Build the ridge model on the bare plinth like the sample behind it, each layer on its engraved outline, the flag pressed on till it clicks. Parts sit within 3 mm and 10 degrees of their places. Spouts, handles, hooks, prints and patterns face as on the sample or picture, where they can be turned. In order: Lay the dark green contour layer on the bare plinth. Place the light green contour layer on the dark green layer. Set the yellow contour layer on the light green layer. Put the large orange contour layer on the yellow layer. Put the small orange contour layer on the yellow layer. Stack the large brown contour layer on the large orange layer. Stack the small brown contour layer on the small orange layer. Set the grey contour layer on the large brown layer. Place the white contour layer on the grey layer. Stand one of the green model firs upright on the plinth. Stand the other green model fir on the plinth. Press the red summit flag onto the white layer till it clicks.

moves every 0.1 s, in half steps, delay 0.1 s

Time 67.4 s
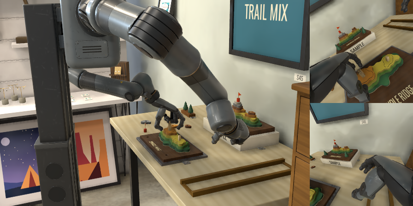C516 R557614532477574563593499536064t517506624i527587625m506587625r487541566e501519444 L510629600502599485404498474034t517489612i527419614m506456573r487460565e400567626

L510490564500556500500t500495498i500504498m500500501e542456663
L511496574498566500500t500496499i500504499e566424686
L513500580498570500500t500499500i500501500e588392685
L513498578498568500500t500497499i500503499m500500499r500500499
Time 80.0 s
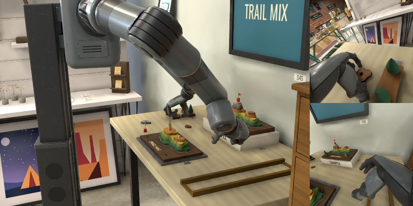C516 R557614532477574563593499536064t517506624i527587625m506587625r487541566e501519444 L520644684505599516598499481031t517486608i527422610m506456575r487460566e477539676

hold
Lt500497499i500503499
Lt500495499i500505499
L498504500
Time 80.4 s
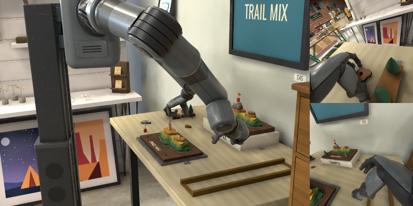C516 R557614532477574563593499536064t517506624i527587625m506587625r487541566e501519444 L520644684505599516598499481029t517485608i527423609m506456575r487460566e477539675

Lt500495500i500505500
Li500505500
Lt500497500
Lt500500499i500501500m500500499
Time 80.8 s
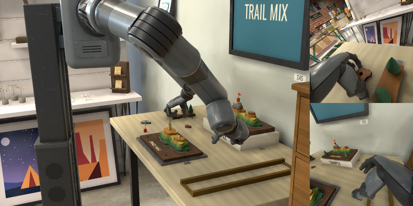C516 R557614532477574563593499536064t517506624i527587625m506587625r487541566e501519444 L520645684505599516598498481022t517481608i526428609m506456575r487460566e477539675

Lt500497499i500504499m500500497r500500498
Lt501494499i500506498r500500497
Lm500500497
L502502500t501492499i500508498m500500497r500500497
Lm500500497r500500497
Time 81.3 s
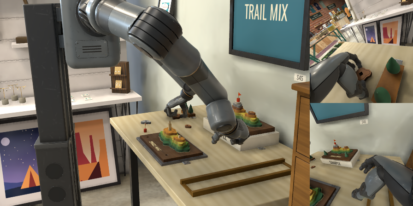C516 R557614532477574563593499536064t517506624i527587625m506587625r487541566e501519444 L520645684505599516598498481021t517480607i526429608m506456572r487460564e477539675

Lm500500497
L500502500m500500497r500500497
hold
Lm500500497r500499497
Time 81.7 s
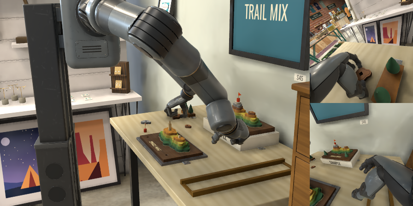C516 R557614532477574563593499536064t517506624i527587625m506587625r487541566e501519444 L520645684505599516598498481021t517480607i526429609m506456568r487460560e477539675

hold
hold
L500490500m500499498r500499499
L500474496500496500500
L500444488500484500500
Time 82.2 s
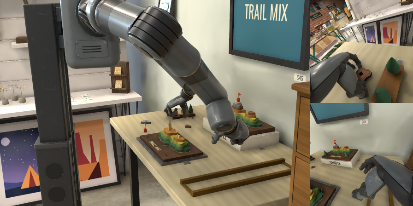C516 R557614532477574563593499536064t517506624i527587625m506587625r487541566e501520444 L520644684505599516598498481021t517480608i526429609m506456565r487459558e477539676

L499416476500470500500
L499402460500452500500
L498404448500436502500e491454518
L498422444498428502500e492462514
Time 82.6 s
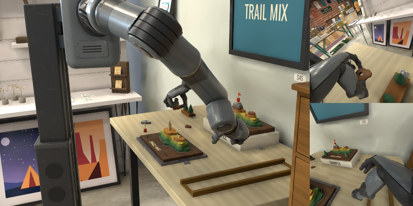C516 R557614532477574563593499536064t517506624i527587625m506587625r487541566e501520444 L520628678502599517600497502021t517480608i526429609m506455564r487458557e474531680

L498444442498426502500
L498470442500426502500
L496488442500426500500
L496498442498426500500
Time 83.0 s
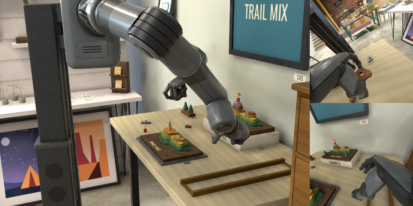C516 R557614532477574563593499536064t517506624i527587625m506587625r487541566e501519444 L519616666493599516585497553021t517480608i526429609m506455564r487458557e471525683

L496500442498426500500
L494500444498424500500
L494500444498424500500e466480511
L494500444498424500500e464472511
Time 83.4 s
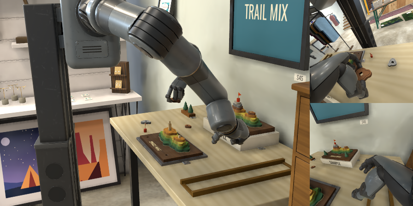C516 R557614532477574563593499536064t517506624i527587625m506587625r487541566e501519444 L518616654487599510545497589021t517480608i526429609m506455564r487458557e465523685

L494500444500426500500
L494500444500426500500
L492500442498426500500
L492502444500426498500
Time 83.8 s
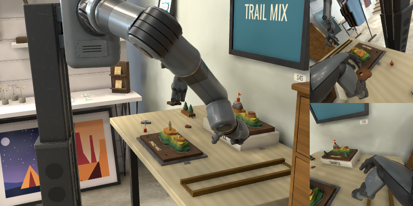C516 R557614532477574563593499536064t517506624i527587625m506587625r487541566e501520444 L517616641484599502492497600021t517480608i526429609m506455564r487458557e457517687

L492502446500426498500
L492500454498438498500
L493498462498452498500
L495500466500460500500
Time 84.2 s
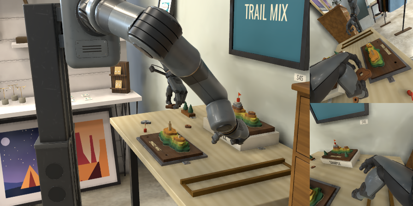C516 R557614532477574563593499536064t517506624i527587625m506587625r487541566e501520444 L515616630486599494444497583021t517480608i526429609m506455564r487458557e451512688

L495500464498460500500e460534497
L493500462498458498500e442554494
L491500462498456498500e429570486
L493498460500452498500
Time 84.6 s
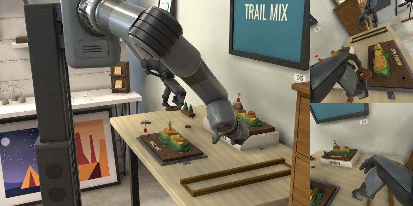C516 R557614532477574563593499536064t517506624i527587625m506587625r487541566e501520444 L514616622488599490422497563021t517480608i526429609m506455564r487458557e443517687

L492500454500440500500
L492500446500430500500
L490500444502426498500
L490500444502428498500
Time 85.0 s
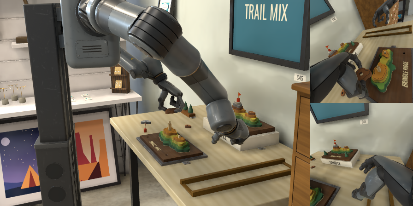C516 R557614532477574563593499536064t517506624i527587625m506587625r487541566e501520444 L512616612494599485403498525021t517480608i526429609m506455564r487458557e424540678

L490500446502434500500e433606360
L494500454502444500500
L497502468500464500500
L499506482500482500500
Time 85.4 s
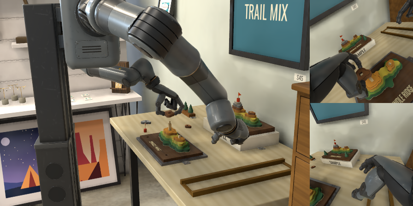C516 R557614532477574563593499536064t517506624i527587625m506587625r487541566e501519444 L510616602502599485403499476021t517480608i526429609m506455564r487458557e409563650

L498516494
L498520500
L500514500
hold
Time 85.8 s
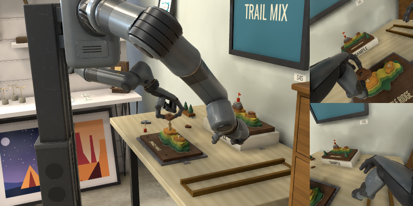C516 R557614532477574563593499536064t517506624i527587625m506587625r487541566e501519444 L510619599503599485405499469021t517480608i526429609m506455564r487458557e407565645

hold
hold
hold
hold
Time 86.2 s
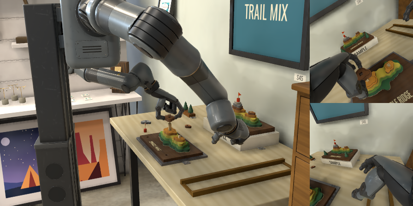C516 R557614532477574563593499536064t517506624i527587625m506587625r487541566e501519444 L510619599503599485405499469021t517480608i526429609m506455564r487458557e408565645

L498502500498500500500
L498506500496502498500
L498510500
L500512500
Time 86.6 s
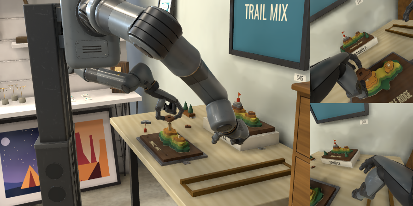C516 R557614532477574563593499536064t517506624i527587625m506587625r487541566e501519444 L510620599504599484405499469021t517480608i526429609m506455564r487458557e407565645

L500512500
L500510500
L500510498
L500510498
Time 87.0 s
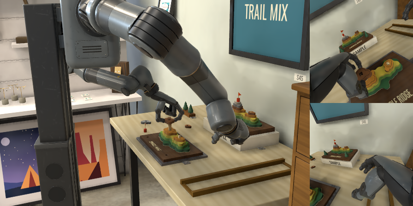C516 R557614532477574563593499536064t517506624i527587625m506587625r487541566e501519444 L510622599504599483405499470021t517480608i526429609m506455564r487458557e407565645

L500510500
L500510502
L498512500
L500510500
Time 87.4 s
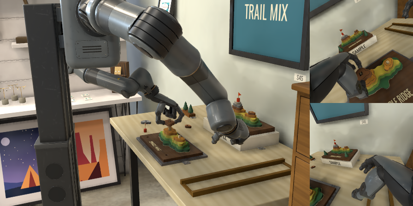C516 R557614532477574563593499536064t517506624i527587625m506587625r487541566e501519444 L510625599504599483405499470021t517479608i526429609m506455564r487458557e407565644

L500510500
L500510500
L500510500
L500512500
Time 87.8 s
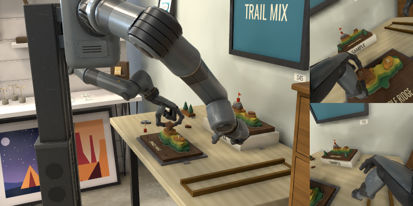C516 R557614532477574563593499536064t517506624i527587625m506587625r487541566e501519444 L510627599504599483405499470021t517479608i526429609m506455564r487458557e407566644

L498512500
L498510500
L500510500
L500510500
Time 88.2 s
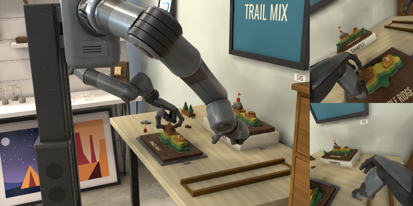C516 R557614532477574563593499536064t517506624i527587625m506587625r487541566e501519444 L510629599504599483405499470021t517479608i526429609m506455564r487458557e407566643

L498508500
hold
hold
L500500500t502493498m500500499r500499499
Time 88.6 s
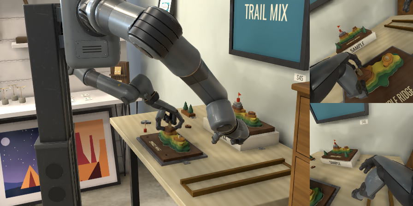C516 R557614532477574563593499536064t517506624i527587625m506587625r487541566e501519444 L510631599504599483405499470021t517479608i526429609m506455564r487458557e407566643

Lt501497499i500504499
L500498500t500501500i500500501m500500501r500501500
L500496500i500499500m500500501r500501501
L500496500t500502500i500499500
Lt500502500i500498499
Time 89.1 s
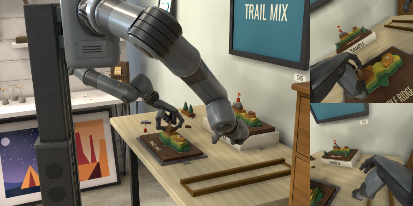C516 R557614532477574563593499536064t517506624i527587625m506587625r487541566e501519444 L510631599504599483405499470023t517480608i526427610m506455564r487458557e407566643

L500498500t500504500i500497499
Lt500505500i500495499m500501504r500501504
Lt500503500i500497500m500500506r500501505
L500498502m500500506r500502506
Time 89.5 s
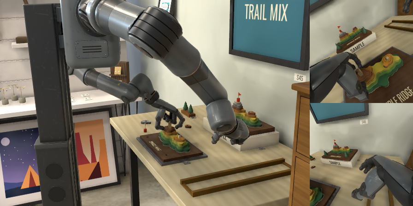C516 R557614532477574563593499536064t517506624i527587625m506587625r487541566e501519444 L510630599504599483405499470028t517484608i527424609m506455565r487458558e407566643

L502488506m500500506r500501505
L506476514500496500500t501497500i500503500m500501505r500500505
L517474539500490500500t501495500i500505500m500501504e505494518
L528478569500482500500e511494522
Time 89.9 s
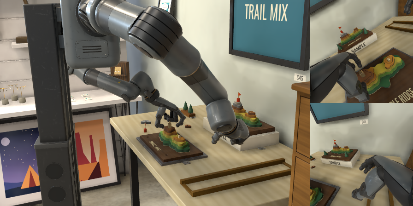C516 R557614532477574563593499536064t517506624i527587625m506587625r487541566e501519444 L511628600504599483405499469029t517485608i527423609m506456573r487460565e407566644

L541488597502476502500t500496500i500505500
L548496614502470502500t500497500i500504500
L550500622502468500500
L550504618502470500500t500497500e533508517
